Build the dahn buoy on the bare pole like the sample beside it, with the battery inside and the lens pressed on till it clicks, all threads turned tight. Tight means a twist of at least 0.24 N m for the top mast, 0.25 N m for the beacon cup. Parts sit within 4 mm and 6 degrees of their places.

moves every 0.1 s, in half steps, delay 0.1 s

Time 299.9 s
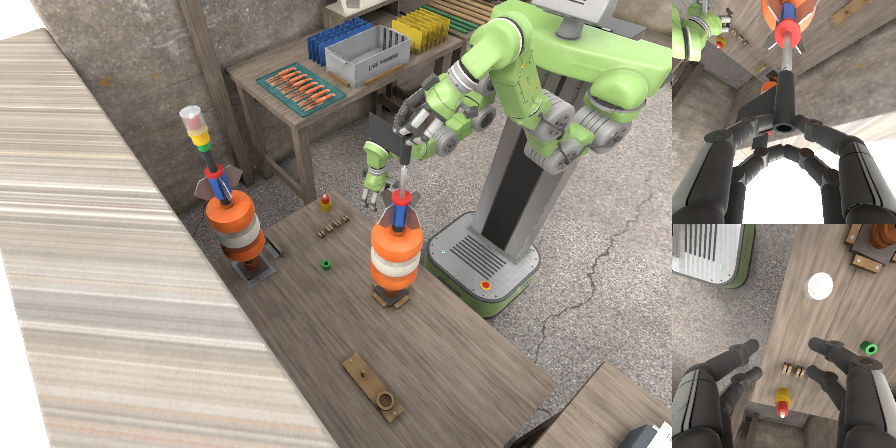C550 R520761492500600500445500416054t518465646i518535647m482534647r482465646e581726531 L528633423437577504496502400017t519517645i518483645m482495641r482505641e613643444

L503528501
L503534501
L504548500
L504560500
L503578501
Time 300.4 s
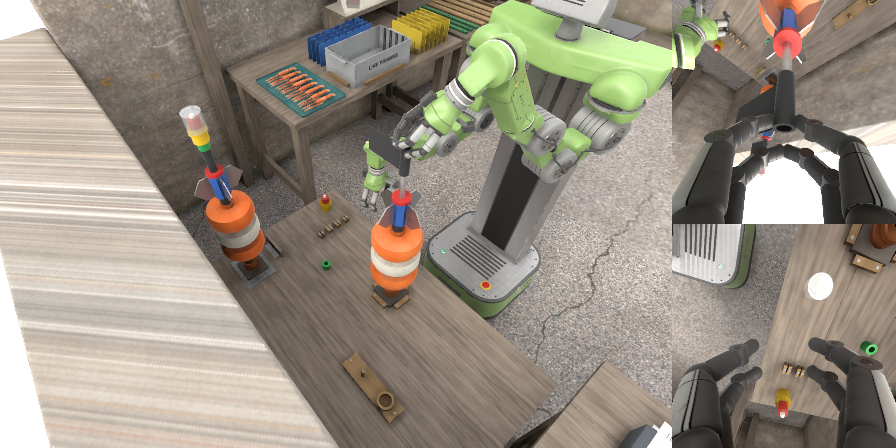C550 R520761492500600500445500416054t518465646i518535647m482534647r482465646e581725531 L528645423437577504496502400017t519517645i518483645m482495641r482505641e613655444

L503586501
L503572501
L503544501
L503520501
hold
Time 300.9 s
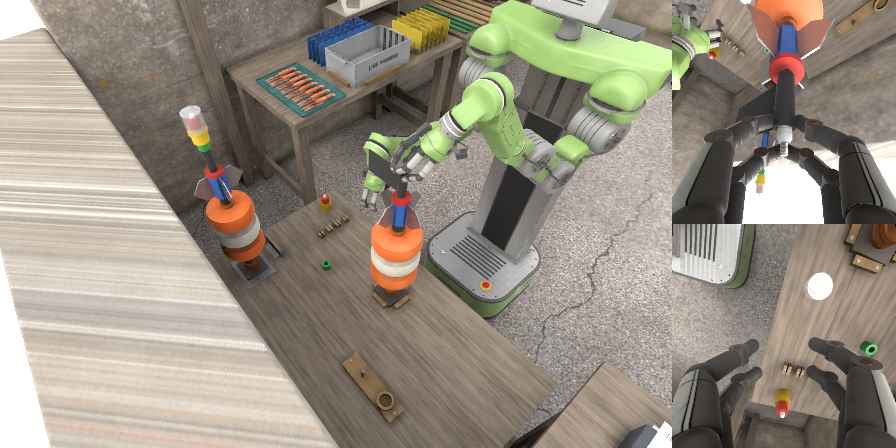C550 R520761492500600500445500416054t518465646i518535647m482534647r482465646e581725531 L528661423437577504496502400017t519517646i518483645m482495641r482505641e614669444

hold
hold
R475514479498488507500t500504500i500495500m500496500r500504500 L503502501t500486494i500520492m500512494r500488494
R447530455495476517500i500494499m500494499r500505499 L504504500t499500500i500501500m500501500r500499500
R428540439494464525500t500501500i500498500m500498500r500502500e473526474 Lt500501500i500499500m500499500r500501500
R419546430495456532500t500502500i500497500m500497500r500503500 Lt500501500i500499500m500499500r500501500
